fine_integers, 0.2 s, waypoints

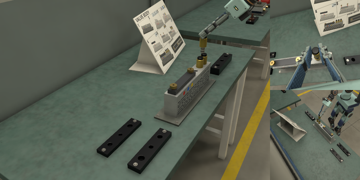R 509 168 1086, 66 23 -72, 32 -95 0, 23. Base. Camera -36 1015 1410, 66 -56 -51, -67 -74 -5
50902,16831,108568,-27626,-4591,-11239,2266,0,0,0

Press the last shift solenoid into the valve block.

50223,20553,106662,-27517,-4716,-11238,1170,-15,-17,-4
